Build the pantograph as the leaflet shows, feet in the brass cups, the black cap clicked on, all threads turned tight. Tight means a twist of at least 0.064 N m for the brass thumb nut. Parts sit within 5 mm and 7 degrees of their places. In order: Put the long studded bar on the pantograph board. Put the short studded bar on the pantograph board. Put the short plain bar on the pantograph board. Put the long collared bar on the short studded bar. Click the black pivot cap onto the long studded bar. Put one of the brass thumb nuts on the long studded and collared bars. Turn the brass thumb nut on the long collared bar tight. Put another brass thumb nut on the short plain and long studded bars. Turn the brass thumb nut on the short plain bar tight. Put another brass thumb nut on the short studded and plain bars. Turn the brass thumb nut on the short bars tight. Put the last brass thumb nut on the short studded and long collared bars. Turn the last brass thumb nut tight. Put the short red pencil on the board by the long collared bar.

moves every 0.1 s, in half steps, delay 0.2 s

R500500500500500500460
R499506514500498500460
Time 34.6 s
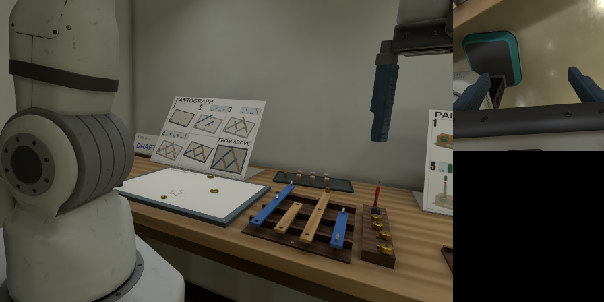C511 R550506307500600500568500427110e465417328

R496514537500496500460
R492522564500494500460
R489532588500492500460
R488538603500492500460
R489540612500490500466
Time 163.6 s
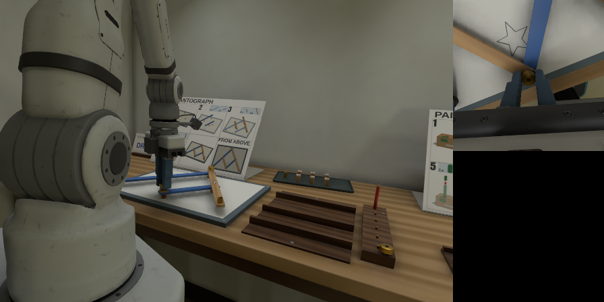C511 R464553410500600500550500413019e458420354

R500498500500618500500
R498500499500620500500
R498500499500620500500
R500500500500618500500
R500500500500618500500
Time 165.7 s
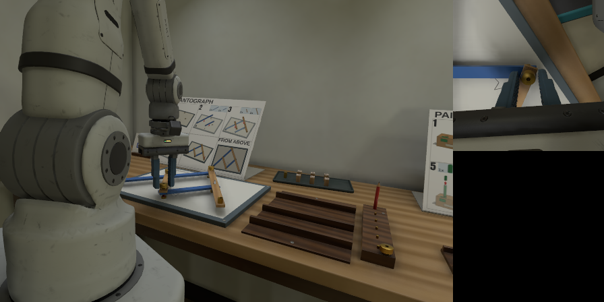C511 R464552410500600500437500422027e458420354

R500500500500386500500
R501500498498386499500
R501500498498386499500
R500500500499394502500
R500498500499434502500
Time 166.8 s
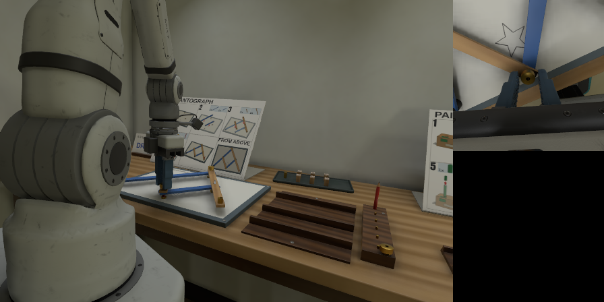C511 R464552410500600500564500423027e458420354

hold
hold
hold
R500500500500522500492
R500500500500562500500
R500500500500590500500
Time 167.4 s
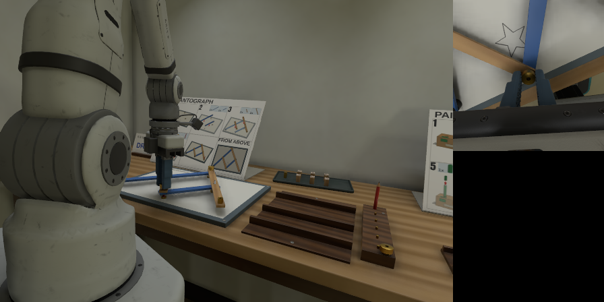C511 R464552410500600500562500422019e458420354

R500500500501600498500
R500500500501600498500
R500500500500600500500
R500500500500600500500
R500500500500600500500
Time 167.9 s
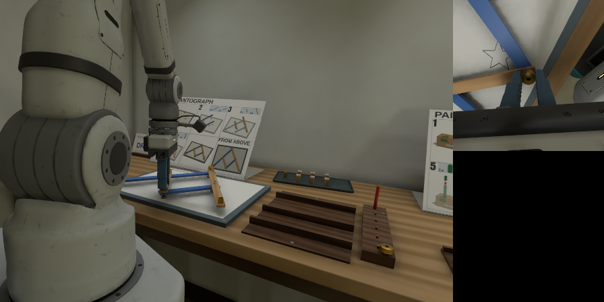C511 R464552410500600500482500402019e458420354

R500500500501578498500
R500500500501538498500
R498500499500510500500
hold
hold
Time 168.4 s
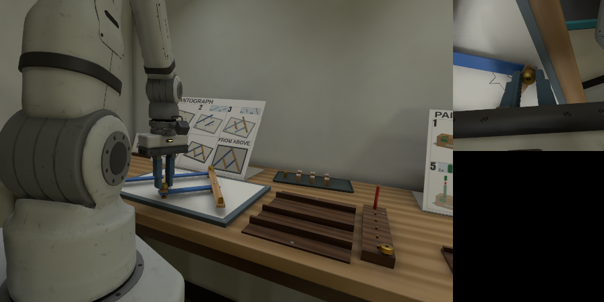C511 R464552410500600500427500432019e457420354

R500500500500500500517
hold
hold
hold
hold
hold
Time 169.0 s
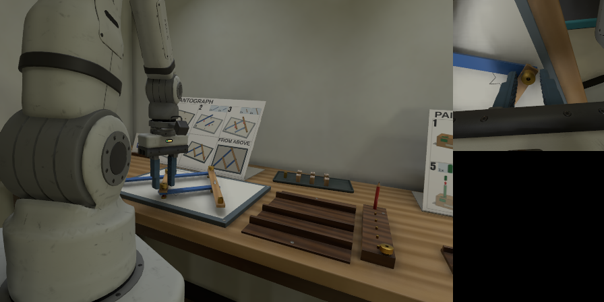C511 R464552410500600500427500432036e457420354

R500494500
R501482498
R509470493500492500500
R525462486500480500500
R554466472500462500500
R587480454500444500500
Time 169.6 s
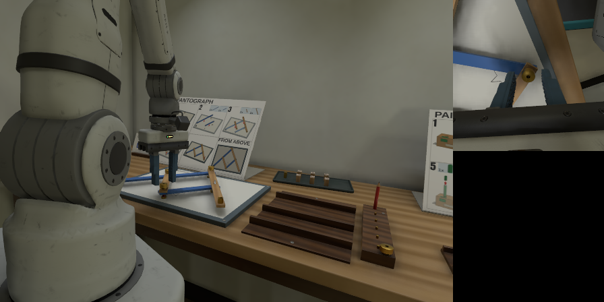C511 R466548409500600500430500429036e457418347

R606492443500434500500
R611498441498432499500
R614500439498430499500
R614502439498430499500
R615500438499430497500
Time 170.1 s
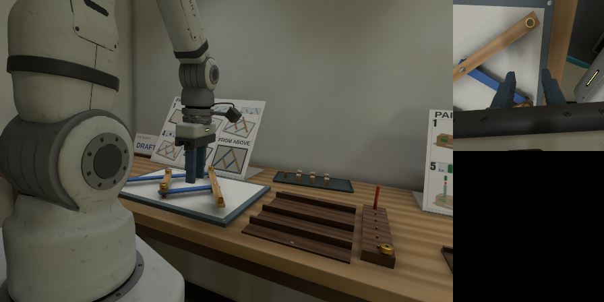C511 R494544394499600501484500401036e461417340

R615500438499430497500
R614500439498432499500
R616502440498432499500
R617502438499430497500
R615500438499430497500
